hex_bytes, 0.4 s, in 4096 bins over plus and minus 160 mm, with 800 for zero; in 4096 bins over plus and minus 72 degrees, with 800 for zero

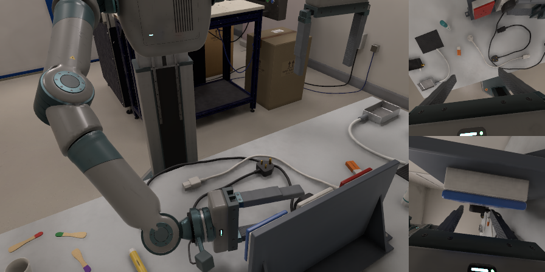R 159 459 405, 98 -1 20, 1 100 0, 80. L 276 278 686, 0 100 0, -95 0 -32, 128. Camera 584, -2 57 82, 100 3 0

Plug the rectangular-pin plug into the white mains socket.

65C7624FB8007FF80060680A7F68028008007FF000
